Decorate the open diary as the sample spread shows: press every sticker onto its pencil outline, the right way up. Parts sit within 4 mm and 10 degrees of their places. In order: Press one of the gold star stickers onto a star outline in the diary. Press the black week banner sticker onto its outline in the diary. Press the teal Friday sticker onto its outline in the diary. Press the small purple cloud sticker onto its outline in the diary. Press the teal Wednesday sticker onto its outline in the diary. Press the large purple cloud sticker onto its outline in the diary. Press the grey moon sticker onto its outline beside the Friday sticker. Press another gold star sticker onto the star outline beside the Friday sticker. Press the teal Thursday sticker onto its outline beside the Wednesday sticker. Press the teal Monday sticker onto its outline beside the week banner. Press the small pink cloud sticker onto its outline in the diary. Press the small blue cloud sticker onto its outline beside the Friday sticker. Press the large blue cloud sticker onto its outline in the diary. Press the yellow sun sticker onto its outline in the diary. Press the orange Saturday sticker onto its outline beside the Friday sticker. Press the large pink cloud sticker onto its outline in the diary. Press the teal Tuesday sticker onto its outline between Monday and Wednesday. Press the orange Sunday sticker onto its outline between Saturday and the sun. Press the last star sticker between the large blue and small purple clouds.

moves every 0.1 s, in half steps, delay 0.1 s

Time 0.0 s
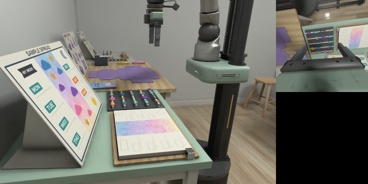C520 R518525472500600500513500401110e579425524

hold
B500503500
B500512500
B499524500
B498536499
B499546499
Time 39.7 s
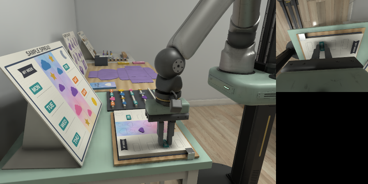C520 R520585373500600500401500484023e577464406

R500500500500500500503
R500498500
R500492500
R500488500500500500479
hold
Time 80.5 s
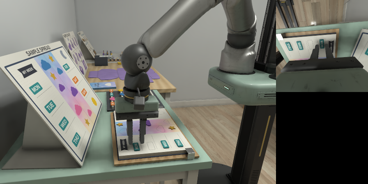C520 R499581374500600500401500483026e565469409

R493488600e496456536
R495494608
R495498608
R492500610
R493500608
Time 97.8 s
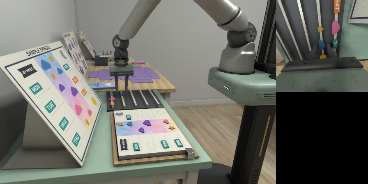C520 R481583479500600500401500484033e540458459

hold
hold
R500508500
R500518500
R498516500
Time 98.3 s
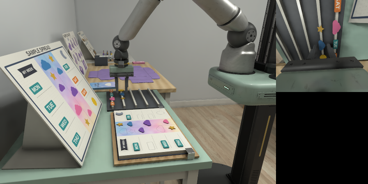C520 R481584479500600500401500484033e539458459

R500508500
R500504500
hold
hold
R500498500500500502486
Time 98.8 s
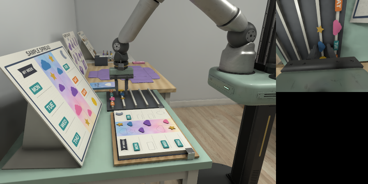C520 R481586479500600500401500484033e538460459

hold
R500500500
hold
R500498500
R500490500
R501480494
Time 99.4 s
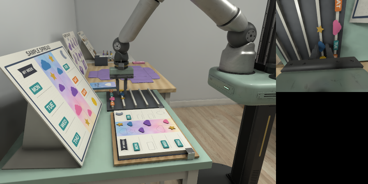C520 R481585479499600500401499484023e538459459

R503474470
R506474444
R507480416
R509488400e525498436
R507494392
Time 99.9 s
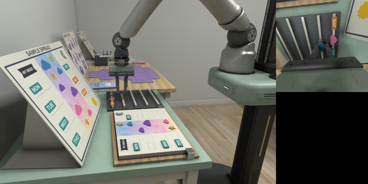C520 R482579464499600500401499484023e543456453

R509498392
R509500394
R509502392
R509502392
R507500392
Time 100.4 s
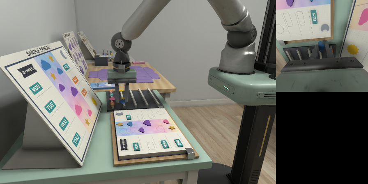C520 R485579432499600500401499484023e551458433

R509500394
R509500392
R509500392
R509502396
R508512408
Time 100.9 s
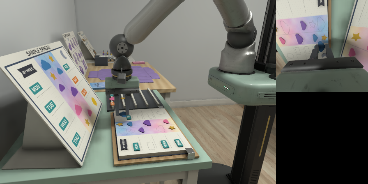C520 R487579405500600500401500484023e556463422

R506522426
R503524452
R501520474
R501512492
R500504498
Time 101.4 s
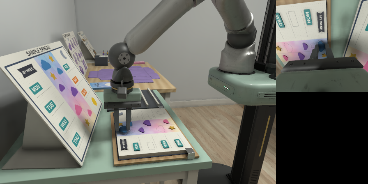C520 R489584390499600500401500484023e558471414

hold
hold
R500506502
R500510502500500498510
R498508500500500498503
R498502500500500500495
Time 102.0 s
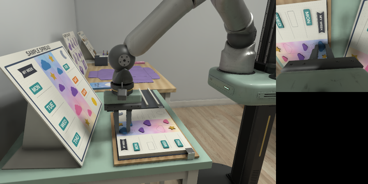C520 R489586390500600500401500484032e557473414

hold
R500498500
R500492500
R500488500500500500471
R500492500
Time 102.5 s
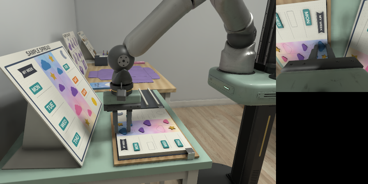C520 R489585390500600500401500484028e557472414

hold
hold
hold
R500508500
R500516500
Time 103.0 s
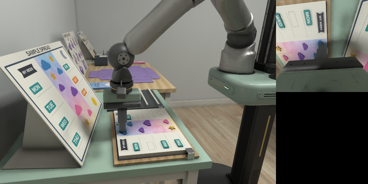C520 R488584390500600500401500484000e557471414

R500514500
hold
hold
R500496500
R499482506500500500540
R497472530500498500500
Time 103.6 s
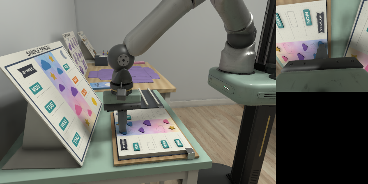C520 R488584390500600500401500484000e557472414

R496472560500496500500
R493480586500494500500
R491488602500492500500
R490494610500492500500
R490498610500492500500
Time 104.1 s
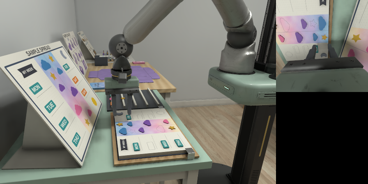C520 R487579411500600500402500478040e555463423

R490500610500492500500
R488500609500492500500
R488500609502492500500
R490500610502492500500
R490500610500494500500
